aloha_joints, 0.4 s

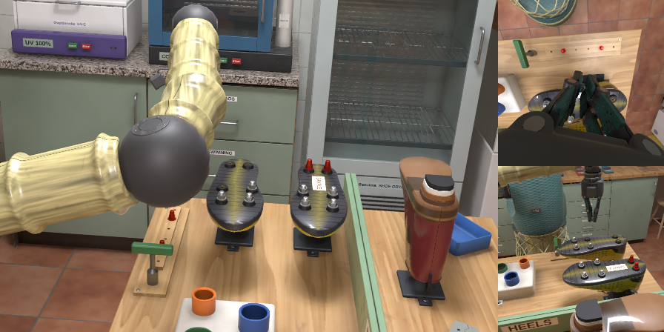R joints 107 5 97 99 -73 -95 -63, 559 247 224, 0 1 -100, 37 93 1, 9. Torso joints 475. Camera 685 -1071 763, -1 92 -40, 100 3 5
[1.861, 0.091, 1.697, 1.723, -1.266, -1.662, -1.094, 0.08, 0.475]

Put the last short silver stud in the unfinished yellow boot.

[1.790, 0.130, 1.747, 1.685, -1.337, -1.738, -1.912, 0.05, 0.475]
